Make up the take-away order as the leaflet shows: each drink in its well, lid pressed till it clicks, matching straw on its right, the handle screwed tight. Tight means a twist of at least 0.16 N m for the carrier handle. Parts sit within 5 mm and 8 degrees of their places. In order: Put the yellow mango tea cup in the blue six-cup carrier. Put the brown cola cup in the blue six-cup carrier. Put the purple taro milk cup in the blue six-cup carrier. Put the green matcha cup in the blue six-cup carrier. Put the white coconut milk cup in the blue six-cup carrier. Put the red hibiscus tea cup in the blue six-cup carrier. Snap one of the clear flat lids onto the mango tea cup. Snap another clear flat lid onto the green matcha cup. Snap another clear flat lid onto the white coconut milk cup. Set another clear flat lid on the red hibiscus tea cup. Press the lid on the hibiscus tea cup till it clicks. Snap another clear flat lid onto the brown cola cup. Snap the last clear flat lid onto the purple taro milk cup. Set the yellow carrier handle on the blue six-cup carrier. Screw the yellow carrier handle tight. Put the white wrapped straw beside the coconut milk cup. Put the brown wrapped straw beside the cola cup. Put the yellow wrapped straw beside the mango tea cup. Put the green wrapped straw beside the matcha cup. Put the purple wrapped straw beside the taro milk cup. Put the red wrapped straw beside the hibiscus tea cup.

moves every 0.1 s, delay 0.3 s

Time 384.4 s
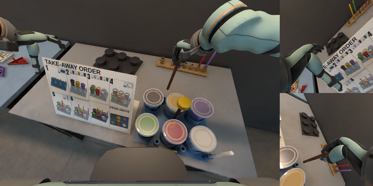C556 R536575330500600501475499597006t513529605i520547605m505549606e614539290 L428567327500600500476500403081t513524595i518398596m503397597e372529250 E500552

hold
hold
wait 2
R502507499
R503516498
R503522498
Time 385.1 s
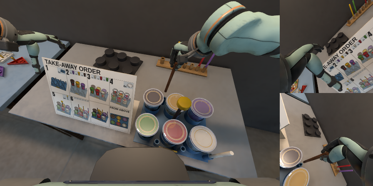C556 R534575329500600501474499597006t513529605i520547605m505549606e614538290 L428567327500600500476500403081t513524595i518398596m503397597e372529250 E500552

R503524498
R502521499
R501517499
R500512499
R500508499
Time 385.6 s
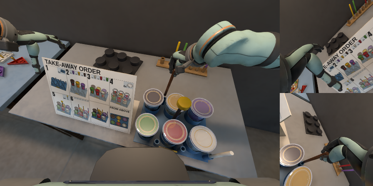C556 R535585328500600500474499597006t513529605i520547605m505549606e615544290 L428567327500600500476500403081t513524595i518398596m503397597e372529250 E500552

R501507499
R501507498
R500504498
hold
hold
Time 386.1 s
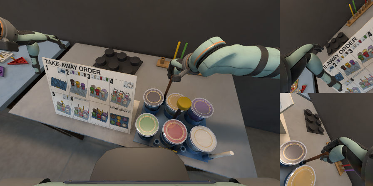C556 R536592328500600501474499597006t513529605i520547605m505549606e615550290 L428567327500600500476500403081t513524595i518398596m503397597e372529250 E500552

hold
R500507499
R500515499
R499521499
R498522498
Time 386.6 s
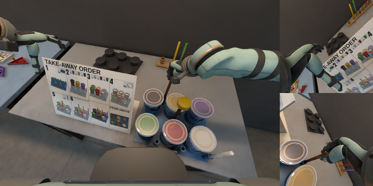C556 R535595328500600501474499597006t513529605i520547605m505549606e615551290 L428567327500600500476500403081t513524595i518398596m503397597e372529250 E500552

R498517498
R499510499
hold
hold
hold
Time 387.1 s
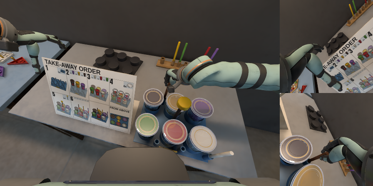C556 R534604328500600500474499597006t513529605i520547605m505549606e614557290 L428567327500600500476500403081t513524595i518398596m503397597e372529250 E500552

Rt500501500m500499500
Rt500501500i500499500m500499500
Rt500499500i500501500m500501500
Rt500498500i500502500m500502500
Rt500497500i500503500m500503500
Rt500497500i500504500m500504500
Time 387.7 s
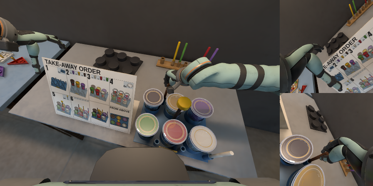C556 R534605328500600501474499597007t513529605i521547605m505549606e614558290 L428567327500600500476500403081t513524595i518398596m503397597e372529250 E500552

Rt500494500i500508500m500507500
Rt500495499m500505499
hold
hold
hold
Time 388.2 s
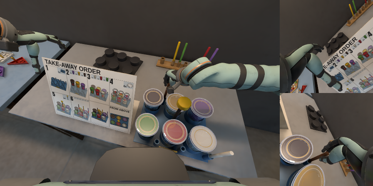C556 R534605328500600501474499597017t513524605i521554605m505555606e614558290 L428567327500600500476500403081t513524595i518398596m503397597e372529250 E500552

hold
R501496499
R501491499
R500485499
R500480499
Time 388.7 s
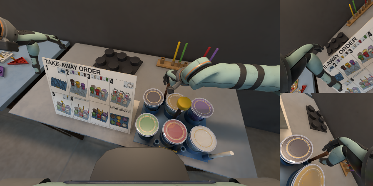C556 R534605328500600501474499597022t512522604i521557605m505557605e614558290 L428567327500600500476500403081t513524595i518398596m503397597e372529250 E500552

R500482499
hold
R501497499
hold
hold
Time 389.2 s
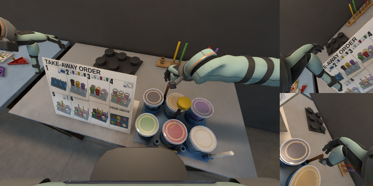C556 R534598328499600501474499597022t512522604i521557605m505557605e614553291 L428567327500600500476500403081t513524595i518398596m503397597e372529250 E500552

hold
hold
R501499499
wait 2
R504497511500501500500t500497500i499503500m500503500
R508495523499502499500
R512493533499503500500
R514492540500504500500
R515491543501504500500
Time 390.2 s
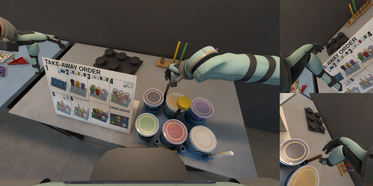C556 R536597332500600500475500597025t512521604i520558605m505558605e614553291 L428567327500600500476500403081t513524595i518398596m503397597e372529251 E500552

R516491545501505500500
R516491545501505500500
R516490545501504500500
R515490546501504500500
R516491546502505500500
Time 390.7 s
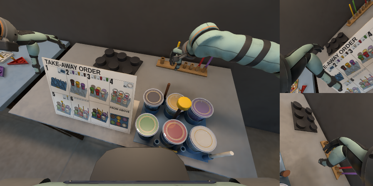C556 R542594352500600499482501598028t512519604i520560605m505559605e612552293 L428567327500600500476500403081t513524595i518398596m503397597e372529250 E500552

R516491545502505500500
R516491545501505500500
R515490545501505499500
R515490545502505499500
R514491540502504500500
